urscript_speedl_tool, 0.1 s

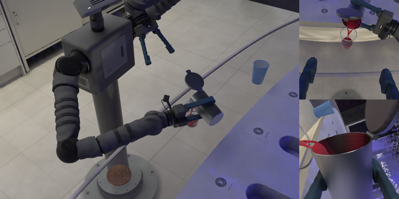R 213 899 966, 93 3 37, 9 -99 -14, 79. L 19 783 1184, 41 77 -49, -76 0 -64, 124. Camera 1063, -2 66 75, 100 4 0

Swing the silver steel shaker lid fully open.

speedl(in_tool([0.000, 0.000, 0.000, 0.00, 0.00, 0.00]), a=5) # right
rq_move(141) # right
speedl(in_tool([0.000, 0.000, 0.000, 0.00, 0.00, 0.00]), a=5) # left
rq_move(0) # left
